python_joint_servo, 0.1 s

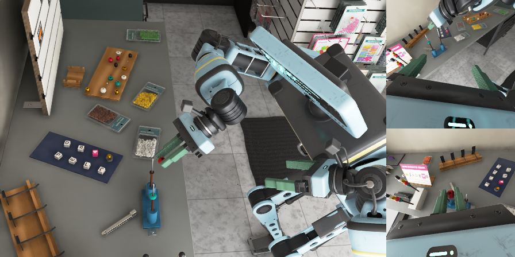R joints 148 10 -85 91 -121 81 74, 629 54 1022, 80 16 -58, 19 -98 -1, 18. L joints 114 62 -15 142 102 -84 17, 378 191 1072, 60 -62 -50, -79 -53 -30, 110. Torso joints 233. Base. Camera 830 684 1832, -27 -64 -72, -95 28 11
right.servo_j([2.586, 0.167, -1.480, 1.594, -2.112, 1.412, 1.290])
right.gripper.move(0.018)
left.servo_j([1.990, 1.074, -0.253, 2.471, 1.787, -1.469, 0.295])
left.gripper.move(0.110)
torso.move(0.233)
base.move(0.000, 0.000, 0.000)

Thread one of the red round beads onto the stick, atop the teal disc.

right.servo_j([2.569, 0.116, -1.479, 1.560, -2.127, 1.387, 1.280])
right.gripper.move(0.012)
